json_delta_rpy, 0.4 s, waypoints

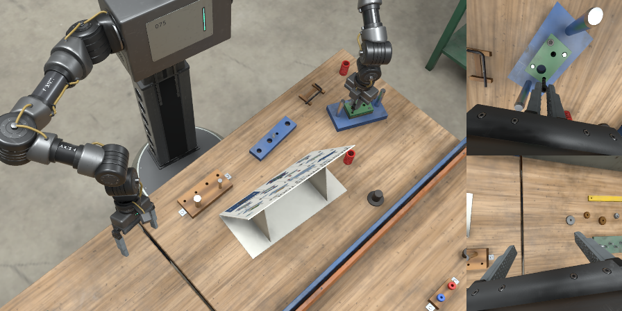R 560 -391 271, 40 -11 -91, 35 -90 26, 110. L 449 512 108, 0 1 -100, 98 18 0, 11. Base. Camera 1124 -447 1679, -40 26 -88, 53 85 1

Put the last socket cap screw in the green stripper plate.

{"right": {"position": {"x": -0.4, "y": -0.4, "z": 0.1}}, "left": {"position": {"x": 0.2, "y": 0.3, "z": -9.6}, "rotation": {"roll": -0.2, "pitch": 0.2, "yaw": -0.4}, "grip": 0.00}, "base": {"forward": 0.2, "left": 0.0, "turn_left": 0.0}}
